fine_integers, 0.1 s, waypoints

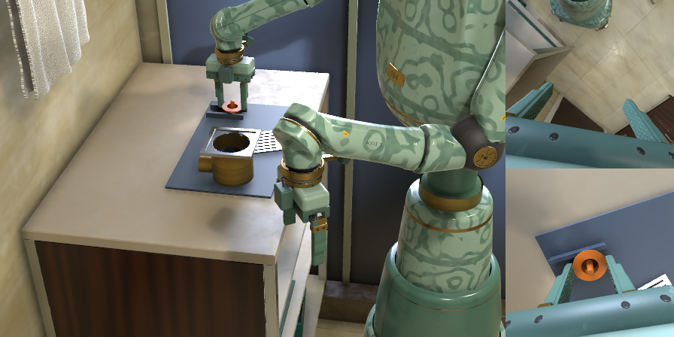R 267 -572 39, 0 0 -100, -79 61 -1, 49. L 387 141 164, 0 0 -100, 0 100 0, 110. Base. Camera 837 1184 1048, -28 -79 -55, -93 36 -4
26666,-57220,3917,-13911,28158,-88,4932,38665,14148,16398,-2,-31411,-12,11000,0,0,0

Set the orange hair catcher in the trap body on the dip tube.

26789,-57197,4100,-8215,30238,-69,3936,38688,14245,16408,-2,-31412,0,11000,3,-12,-9
